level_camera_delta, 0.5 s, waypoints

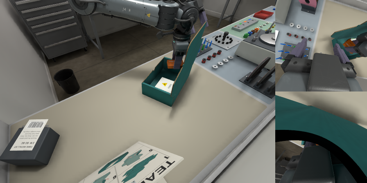R 164 385 519, 0 100 0, -5 0 -100, 49. L 286 287 658, 39 77 -51, -80 0 -61, 94. Camera 496, -4 75 66, 100 5 0

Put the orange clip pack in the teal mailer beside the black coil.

R501559500500500500498 L500500500
